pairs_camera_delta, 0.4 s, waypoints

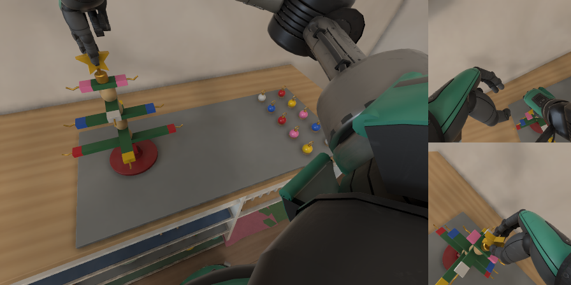R -254 -184 419, -5 66 75, -59 -63 51, 12, tips 18 30 124, 24 58 126, 6 56 124, -10 43 56, -22 42 51. L -302 -304 239, 14 57 81, 39 72 -57, 42, tips 15 -18 124, 24 -75 125, 6 -76 125, -10 -40 66, -21 -39 60. Base. Head -40 46. Camera 576, 5 -65 -76

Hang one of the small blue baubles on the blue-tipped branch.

R: position x=+24 y=-24 z=-11 rotation rx=+0.0 ry=+2.4 rz=+3.9 grip=+32 thumb thumb_x=-2 thumb_y=-15 thumb_z=+0 index index_x=+0 index_y=+19 index_z=-1 middle middle_x=+0 middle_y=+19 middle_z=+1 ring ring_x=+0 ring_y=-2 ring_z=+5 little little_x=+0 little_y=-2 little_z=+4 | L: position x=+0 y=+0 z=+0 grip=-1 thumb thumb_x=+0 thumb_y=+0 thumb_z=+0 index index_x=+0 index_y=+0 index_z=+0 middle middle_x=+0 middle_y=+0 middle_z=+0 ring ring_x=+0 ring_y=+0 ring_z=-1 little little_x=+0 little_y=+0 little_z=+0 | base forward=+0 left=+0 turn_left=+0.0
